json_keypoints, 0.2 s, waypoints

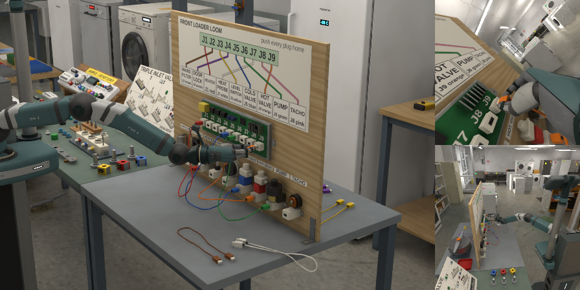R 685 629 257, 17 98 3, 98 -17 0, 4, tips 14 34 124, 15 61 126, 7 45 62. Base. Camera 2252 -741 995, -74 58 -33, 62 78 -1
{"arm": {"points": [664.3, 510.5, 252.8, 673.2, 630.7, 256.8, 697.1, 626.5, 256.7], "thumb": [14.4, 33.8, 124.0], "index": [15.4, 61.1, 125.5], "middle": [6.9, 45.0, 62.3]}, "base": [0.0, 0.0, 0.000]}

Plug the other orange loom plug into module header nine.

{"arm": {"points": [664.9, 508.4, 271.9, 675.8, 627.6, 258.5, 695.4, 624.0, 257.5], "thumb": [16.3, 48.8, 119.0], "index": [18.1, 44.8, 119.4], "middle": [6.8, 45.1, 62.4]}}
